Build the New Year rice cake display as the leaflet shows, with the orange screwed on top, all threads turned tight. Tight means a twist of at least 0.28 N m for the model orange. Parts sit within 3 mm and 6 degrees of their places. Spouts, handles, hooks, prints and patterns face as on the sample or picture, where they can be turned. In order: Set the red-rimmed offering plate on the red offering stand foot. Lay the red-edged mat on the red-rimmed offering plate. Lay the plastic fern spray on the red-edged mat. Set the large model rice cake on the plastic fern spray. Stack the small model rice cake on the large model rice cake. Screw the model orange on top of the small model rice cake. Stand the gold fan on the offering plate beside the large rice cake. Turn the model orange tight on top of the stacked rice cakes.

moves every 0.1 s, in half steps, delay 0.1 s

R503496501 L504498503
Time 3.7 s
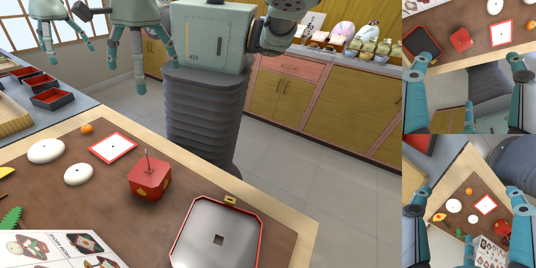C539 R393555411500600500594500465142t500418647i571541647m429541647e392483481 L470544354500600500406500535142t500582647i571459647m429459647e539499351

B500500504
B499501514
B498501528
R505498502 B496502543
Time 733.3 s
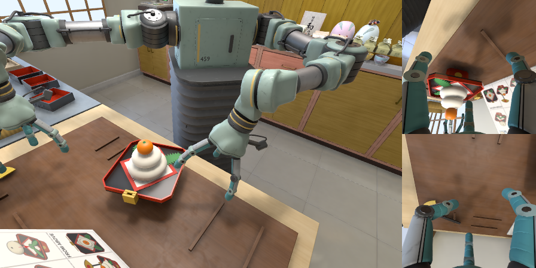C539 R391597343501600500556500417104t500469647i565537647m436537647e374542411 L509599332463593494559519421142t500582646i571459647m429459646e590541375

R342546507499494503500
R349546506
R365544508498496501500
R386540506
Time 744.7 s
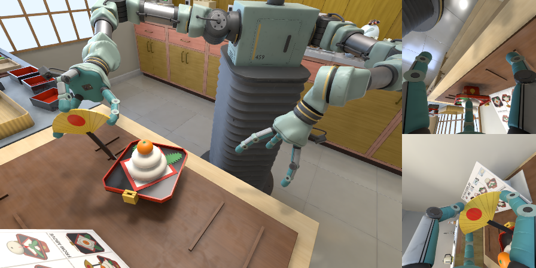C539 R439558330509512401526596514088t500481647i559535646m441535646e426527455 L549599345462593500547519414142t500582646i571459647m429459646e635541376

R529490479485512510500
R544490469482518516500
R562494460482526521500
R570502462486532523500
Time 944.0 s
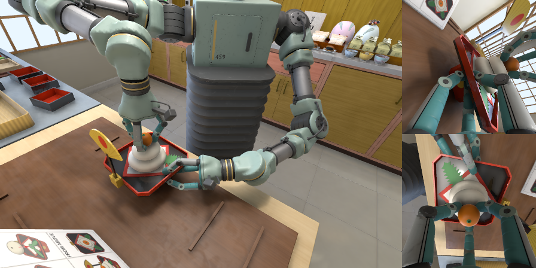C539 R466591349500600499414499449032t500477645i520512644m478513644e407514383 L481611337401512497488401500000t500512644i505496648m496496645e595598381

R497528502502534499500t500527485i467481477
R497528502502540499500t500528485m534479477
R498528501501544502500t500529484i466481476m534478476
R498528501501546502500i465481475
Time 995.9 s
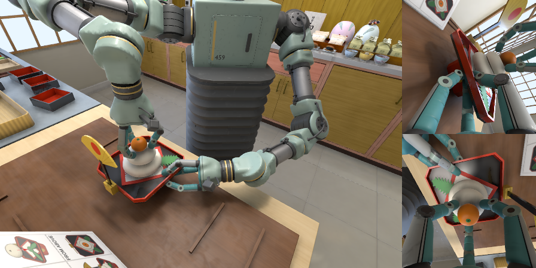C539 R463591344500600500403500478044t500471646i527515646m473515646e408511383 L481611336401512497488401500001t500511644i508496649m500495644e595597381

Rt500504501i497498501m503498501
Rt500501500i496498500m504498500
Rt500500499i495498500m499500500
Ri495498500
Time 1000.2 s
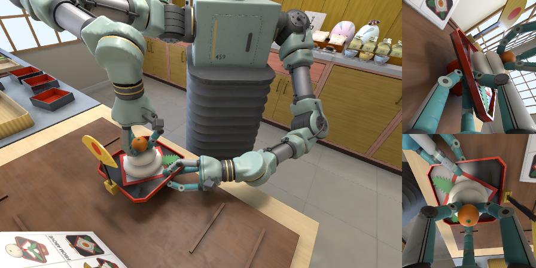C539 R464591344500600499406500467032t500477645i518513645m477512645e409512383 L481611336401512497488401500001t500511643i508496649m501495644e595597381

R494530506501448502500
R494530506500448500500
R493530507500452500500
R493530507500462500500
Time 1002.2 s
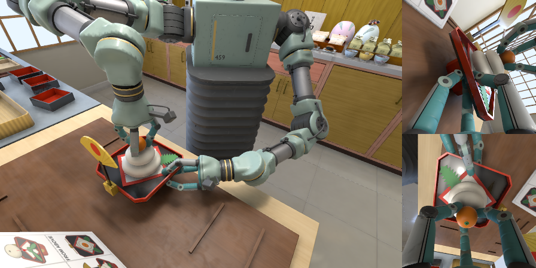C539 R464591343500600501428500431034t500477645i508519643m469505644e408514382 L481611337401512497488401499001t500511643i508496649m500495644e595597381

R501526502
R501530502
R501532502
R500534500
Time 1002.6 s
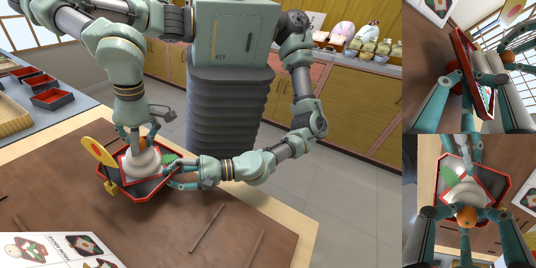C539 R464591343499600500428500430034t500478645i508519644m469506644e409515382 L481611337401512497488401499001t500511643i508496649m500495644e595597381

hold
hold
R499536503496490498500
R499538503496482498500
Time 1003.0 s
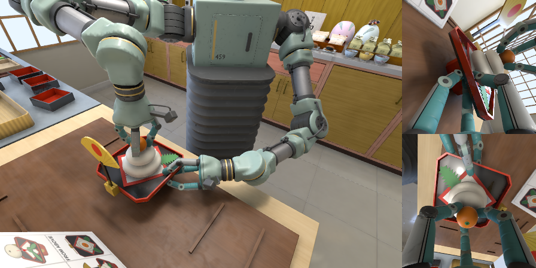C539 R464591343499600500428500430033t500478645i508519644m469506644e409515381 L481611337401512497488401499001t500511643i508496649m500495644e595598381

R499540503496468498500
R500538504496460498500
R499538506495454496500
R497538507496452498500
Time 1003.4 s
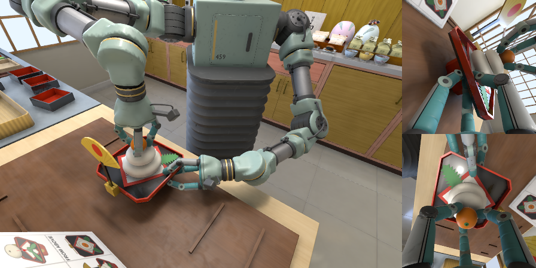C539 R465591343499600501438500422035t500478644i506519643m466504644e409515381 L481611337401512497488401499001t500511643i508496649m500495644e595598381

R495538508496450498500
R494538509494450499500
R492538510494458499500i482470476
R489536509494466499500
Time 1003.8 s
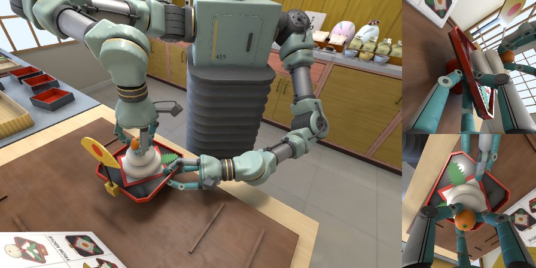C539 R466591342500600501458500409036t500480643i499520640m462498642e409517380 L481611338401512497488401499001t500511643i508496649m500495644e595598381

R488536510496474498500
R488536508496476498500t500526485
R487536506495480496500
R489536505495478496500
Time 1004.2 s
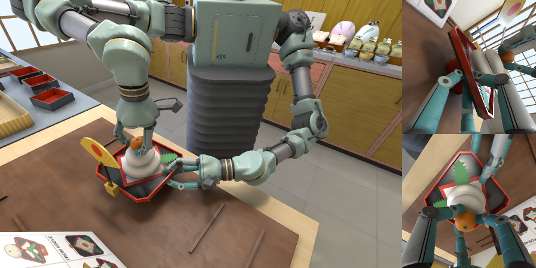C539 R466592343499600500472500404036t500483642i496523639m461496642e409518380 L481611338401512497488401499001t500511643i508496649m500495644e595598381

R489534505497470495500
R489534505497462495500
R489534505497462495500
R489534505496466493500
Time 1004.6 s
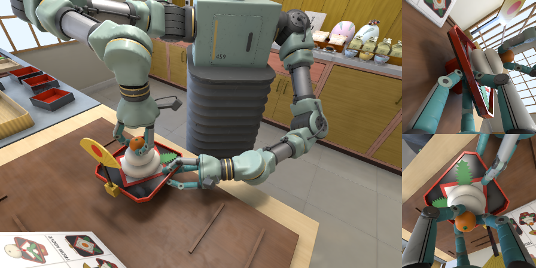C539 R466592344498600500483500401036t500485641i496523639m461495642e409518380 L481611338401512498488401499001t500511643i508496649m500495644e595598381

R491534504496472493500
R496500498500502500500 L496500498500500500500
hold
hold
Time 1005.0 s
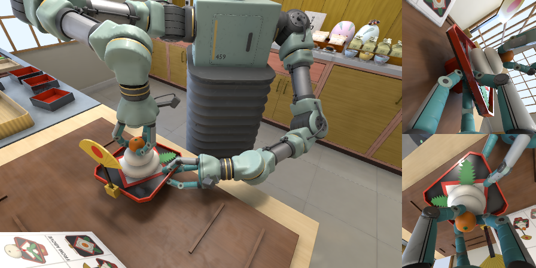C539 R466592344497600500493499400036t500485641i496523639m461496642e409518380 L481611338401512498488401499001t500511644i508496649m500495644e595598381

hold
hold
R502502506
Rt500521488i485473480m552490473
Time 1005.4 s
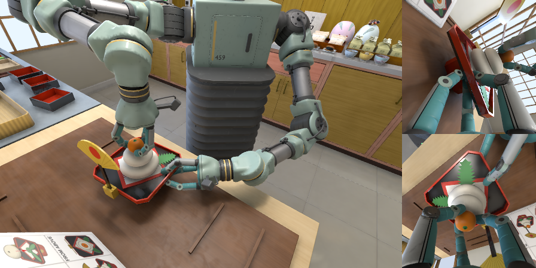C539 R465592343496600501488500401036t500484642i496523639m461496643e410517380 L480611337401512497488401499001t500511644i508496649m500495644e595598381

R500502504t500509496i492489493m524496494 L502500503
R500500504498500494500t500499500i501500500m500500501
R498500504498504494500t500498500i502501500m499501500
R493500504498506494500t500497500i502501500m498501500
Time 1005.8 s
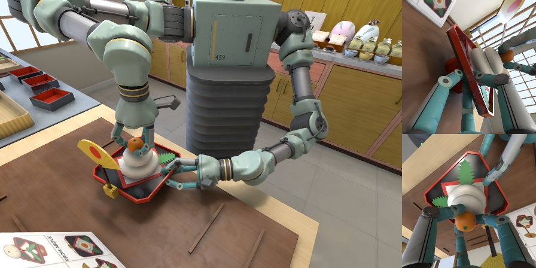C539 R465591343497600501488500401039t500483643i497524640m459497644e409517380 L480611338401512497488401499001t500511644i508496649m500495644e595598382

R492498503497508495500t500497500i503501500m498501500
R489496502497510495500t500486502i519504503m495510501
R489494502497510495500t500472503i537506504m491520502
R489494502500512496500t500470502i538503504m495521502
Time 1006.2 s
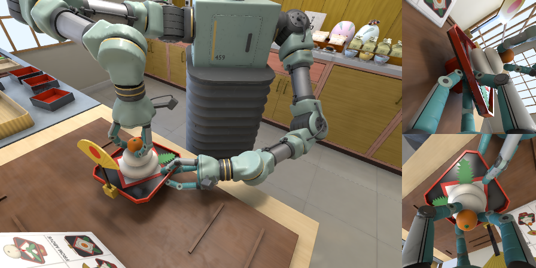C539 R464592343499600500483499401049t500473644i508526642m457502644e407518382 L480611338401512497488401499001t500511644i508496649m500495644e595598382

R491492501500512496500t500485502i523501503m500513502
R491490501500512496500t500498501i510495502m506508501
R494488502498510497500m507504501
R497486502m505503500
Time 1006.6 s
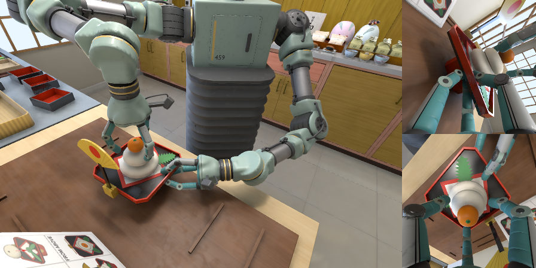C539 R462591343502600499477500403079t500453647i539526646m456521647e405519384 L480611338401512497488401499001t500511644i508496649m500495644e595598382

Ri501498500
hold
hold
hold
hold
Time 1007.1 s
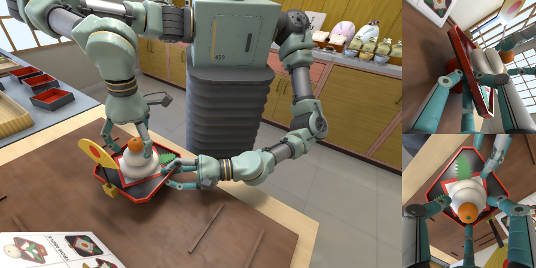C539 R462589343502600499475499403076t500454647i540523647m460523647e404518385 L480611338401512497488401499001t500511644i508496649m500495644e595598382

Lt500484491i472516478m518514483
Lt500497499i494503498m503503498
Lt500501500i501500500m499500500
Lt500502500i501499500m498499500
Lt500502500i502499499m497498500
Lt500506500i505497498m492496500
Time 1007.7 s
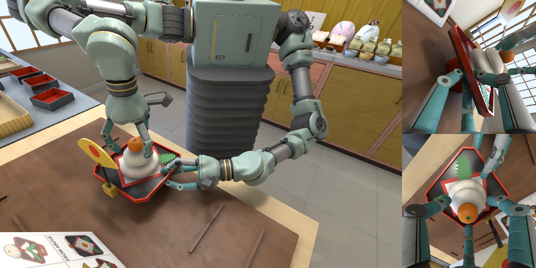C539 R462589343502600498475499403076t500454647i540523647m460523647e404518385 L480611338401512498488401499006t500515645i511495651m499494644e595598382

Lt500518501i515490497m481492502
Lt500523501i516490498m479491502
Lt500513501i512492498m483494502
Lt500502501m490497501
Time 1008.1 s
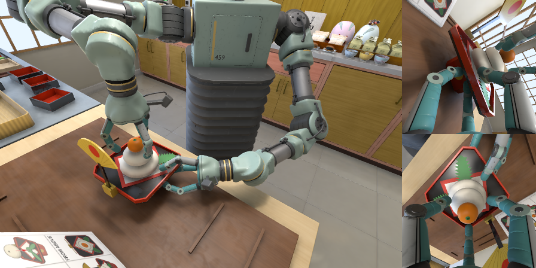C539 R462590343502600499475499403076t500454647i540523647m460523647e404518385 L480612338401512498488401499034t500531646i521488648m484488646e595598382

Lt500495500
hold
Lt500497500
hold
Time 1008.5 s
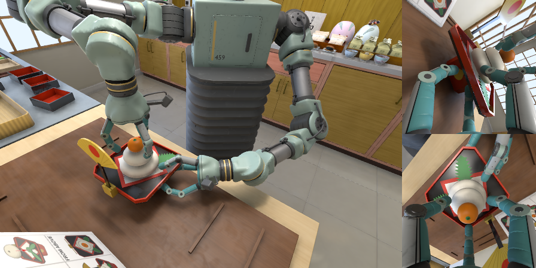C539 R462589343502600499475499403076t500454647i540523647m460523647e404518385 L480612338401512498488401499046t500532646i527485647m474485647e595598382

Li499500500
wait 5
L507496503
L518496503
L531496504
L541498505
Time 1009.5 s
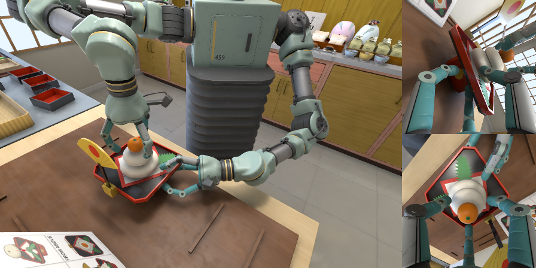C539 R461590343502600499475499403076t500454647i540523647m460523647e404518385 L481612338401512498488401499045t500530647i526485646m474485647e596598382

L547498503
L549498502
L547496503
L543496503
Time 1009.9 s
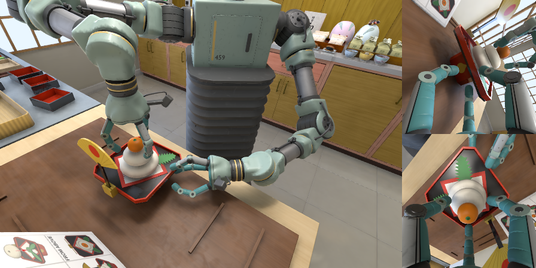C539 R462589343502600499475499403076t500454647i540523647m460523647e404518385 L489612338401512497488401499045t500530647i526485646m474485647e601598383

L535496503
L524496504
hold
hold
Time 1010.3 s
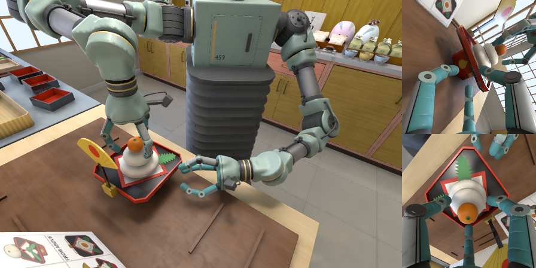C539 R462589343502600499475499403076t500454647i540523647m460523647e404518385 L494612338401512498488401499045t500530647i526485646m474485647e606598385

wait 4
L501498502
hold
hold
hold
R504496502501500502500t500507500i494497500m506497500 L499494498498502494500t500507500i506497500m494496500
R504494502502502503500t500506500i496498500m504498500 L500492496497502488500t500515500i513493500m486492500
R504492502503512505500t500510498i487493497m513493497 L497486488493506478500t500516500i514492500m486492500
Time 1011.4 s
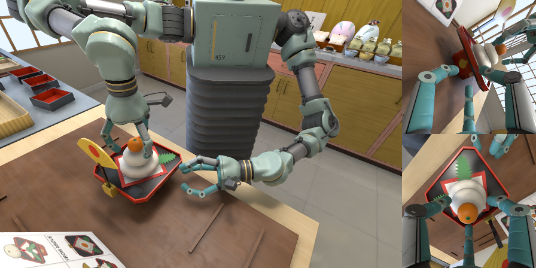C539 R462590343502600499475499403074t500456647i539523647m461522647e404518385 L494612338401513498487401499047t500532647i527484647m473484647e606598385

R503494501502524503500t500503500i498499500m503499500 L496484483491508470500
R503494501502542503500t500504500i496498500m504498500 L494478475485512462500
R504496502501558502500t500504500i495497500m505497500 L492478472485516455500
R504496502500568500500t500519494i476486491m523486491 L491476470485518450500
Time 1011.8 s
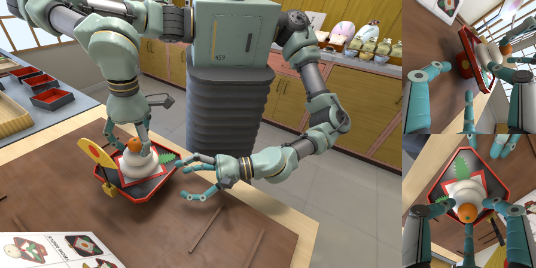C539 R462589343500600500465500406058t500463646i532519646m468519646e406516384 L493610335404527501474404504077t500547647i540477647m460477647e607588377

R502496503500572500500t500504499i496497499m504497499 L489476469485520448500
R502498503500572500500t500496502i505503502m496502502 L486474471485522448500
R502496503500574500500t500493503i510507504m492503503 L483474473485524448500
R502498503500574500500i506504503 L474474478486528449500
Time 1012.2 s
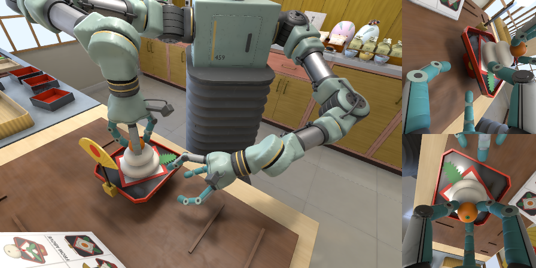C539 R462589343500600500432500426042t500470645i524513644m475515645e407514384 L491608330415552508449415516078t500548647i541476646m459476647e600568365

R501496502500572500500t500499500m498501500 L466474481489530450500
R501496502498562501500i500499500 L458476487492530450500
R501496502498548501500i499499500m501500500 L455476489494530454500
R502496503500530500500 L457478492496528457500
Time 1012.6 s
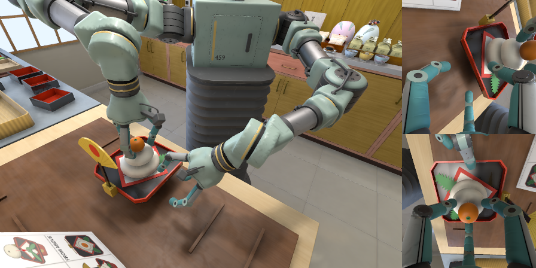C539 R462589343500600501409500459053t500466647i530517647m470517647e408511384 L487605327435574516432434531078t500548647i541476646m459476647e582551359

L463480495496526464500
L473484498499520472500
L481486500498514482500
hold
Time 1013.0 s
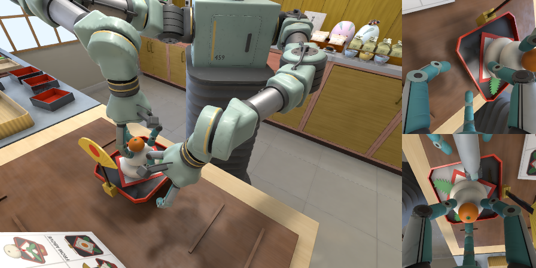C539 R462589343500600501404500471052t500466646i529517647m470517647e408510384 L481603325455587523425450543078t500548647i541476646m459476647e557542362

L498492504500502496500
hold
hold
L504498507
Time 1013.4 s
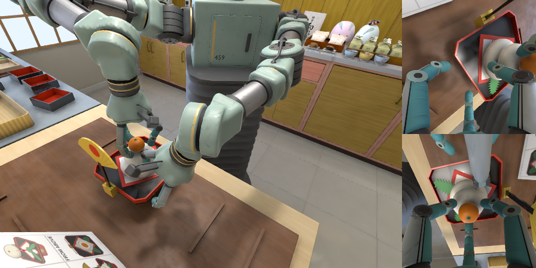C539 R462589343500600501404500471052t500466646i529517647m470517647e409510384 L479602325460588524424453545078t500548647i541476646m459476647e548541365

hold
R500498504498500501500t500505500i495497499m505497499
R500500504 L503498508
R499500506497500499500t500505500i495497500m505497500 L502500511
Rt500505500i496498500m504498500 L501502513
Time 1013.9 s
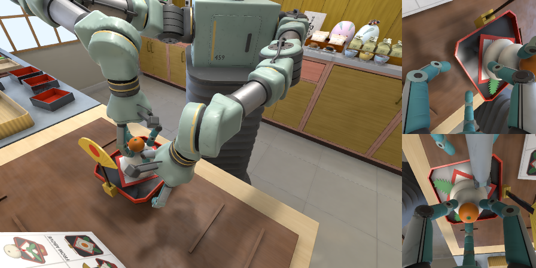C539 R462589343500600500404500471045t500469646i526515647m474516646e408510384 L479602325460589524424454545078t500548647i541476646m459476647e548541365

Rt500505500i496498500m504498500 L501504516
Rt500505500i495498500m504497500 L501506516
Rt500501500i499500500m501499500 L499508517
Rt500514495i483490492m517490492 L499508517499500503500
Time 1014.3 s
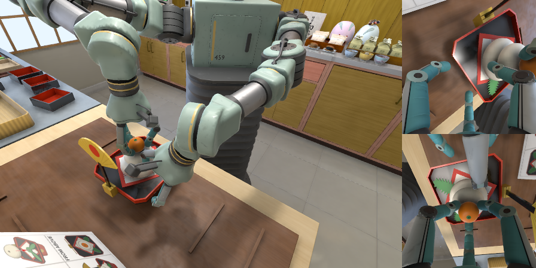C539 R462589343500600499404500471038t500474647i523513647m476514647e408510385 L478603326460589524424454545078t500548647i541476646m459476647e550541364

Rt500526486i468481478m532481479 L499506517
Rt500535479i460477467m541476467 L500504514
hold
Rt500532480 L501500509
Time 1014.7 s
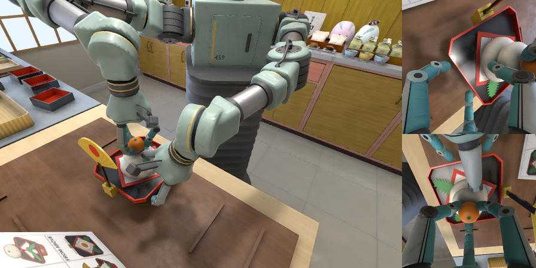C539 R462589343500600500404500471033t500476646i521512646m478513646e408510385 L478605328459588524424453545078t500547647i541476646m459476647e552542363

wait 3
R503496501 L501502509
L501506509
R503498501 L499510510
R503500501 L499514513
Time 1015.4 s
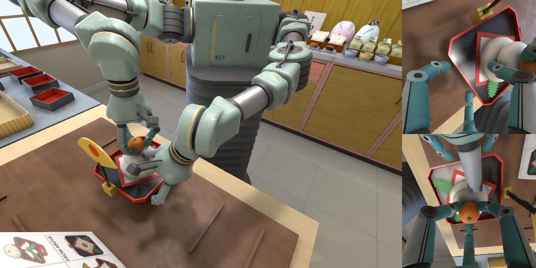C539 R462589344500600500404500471033t500477645i520512646m478513646e408510385 L478605328459588524424452545078t500547646i541476646m459476647e553542363

R503502501 L499516513
L497520514
L497520514t500499501
R502502499 L495522515
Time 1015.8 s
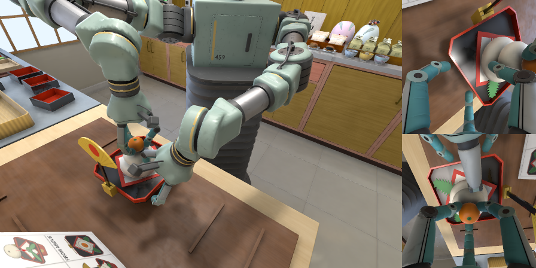C539 R462590344500600499404500471033t500477645i520513646m477514646e408511385 L478605328457587524425451544079t500549646i541476646m459476647e553543363

Lt500498502
Lt500497502
hold
Lt500496501
